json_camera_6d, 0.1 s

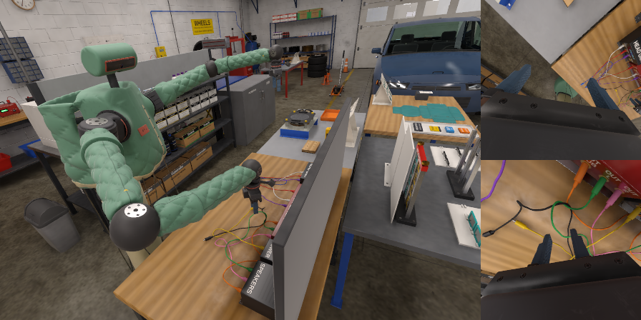R 64 221 1052, 9 87 49, 21 46 -86, 36. L 236 -474 1497, 9 87 49, 10 48 -87, 110. Base. Camera 814, -10 -87 -49
{"right": {"position": [0.064, 0.221, 1.052], "rotation": [0.973, -0.184, 0.140, 0.211, 0.459, -0.863], "gripper": 0.036}, "left": {"position": [0.236, -0.474, 1.497], "rotation": [0.991, -0.130, 0.043, 0.101, 0.481, -0.871], "gripper": 0.110}, "base": [0.000, 0.000, 0.000]}

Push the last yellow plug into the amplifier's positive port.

{"right": {"position": [0.059, 0.201, 1.109], "rotation": [0.890, -0.293, 0.348, 0.446, 0.405, -0.798], "gripper": 0.036}, "left": {"position": [0.235, -0.474, 1.497], "rotation": [0.991, -0.130, 0.043, 0.101, 0.480, -0.871], "gripper": 0.110}, "base": [0.000, 0.000, 0.000]}
